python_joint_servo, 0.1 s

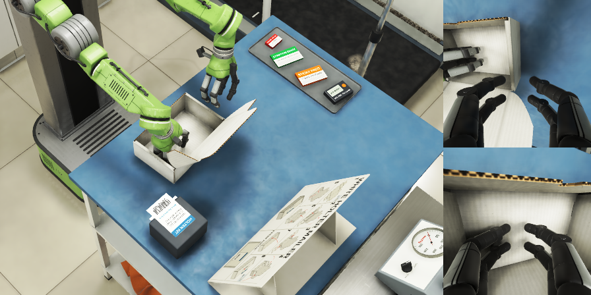R joints -1 10 53 20 49 -100 -66, 564 -110 23, -2 30 -95, -10 95 30, 22, tips 19 -18 146, 18 20 146, -18 20 146, -18 -20 147. L joints -9 4 43 63 52 -118 -36, 581 63 126, 20 -24 -95, -1 97 -25, 39, tips 19 28 147, 18 -27 146, -18 -27 146, -18 27 146. Torso joints 805. Base. Camera 1257 -805 1581, -32 43 -84, 73 68 7
right.servo_j([-0.024, 0.167, 0.921, 0.345, 0.849, -1.753, -1.153])
right.gripper.move(0.022)
right.move_thumb(0.019, -0.018, 0.146)
right.move_index(0.018, 0.020, 0.146)
right.move_middle(-0.018, 0.020, 0.146)
right.move_ring(-0.018, -0.020, 0.147)
left.servo_j([-0.164, 0.067, 0.751, 1.098, 0.900, -2.053, -0.634])
left.gripper.move(0.039)
left.move_thumb(0.019, 0.028, 0.147)
left.move_index(0.018, -0.027, 0.146)
left.move_middle(-0.018, -0.027, 0.146)
left.move_ring(-0.018, 0.027, 0.146)
torso.move(0.805)
base.move(0.000, 0.000, 0.000)

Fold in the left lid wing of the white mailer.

right.servo_j([-0.020, 0.188, 0.867, 0.333, 0.847, -1.721, -1.184])
right.gripper.move(0.037)
right.move_thumb(0.019, -0.033, 0.150)
right.move_middle(-0.018, 0.019, 0.146)
right.move_ring(-0.018, -0.043, 0.151)
left.servo_j([-0.063, -0.013, 0.717, 1.248, 0.915, -1.871, -0.875])
left.move_thumb(0.019, 0.027, 0.146)
left.move_middle(-0.018, -0.028, 0.147)
torso.move(0.804)
